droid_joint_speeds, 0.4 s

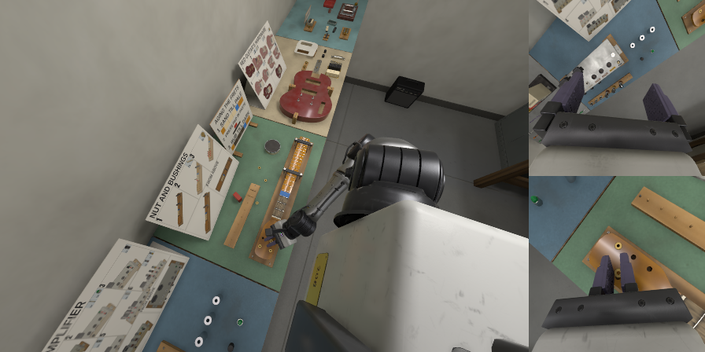R joints -17 47 -59 119 -24 -30 -137, 185 -131 92, 50 51 -70, 71 -70 0, 14. L joints 38 113 -31 144 -74 63 -9, 293 376 534, 25 -16 -95, -74 -67 -8, 94. Torso joints 693. Base. Head -69 66. Camera 182 -56 889, 15 -39 -91, -93 -36 0

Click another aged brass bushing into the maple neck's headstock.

[-0.09, -0.04, 0.04, -0.09, -0.13, 0.09, 0.06, 1.00, 0.00, 0.00, -0.01, 0.00, 0.00, 0.00, 0.00, 0.00, 0.000, 0.000, 0.000, 0.000, 0.00, 0.00]
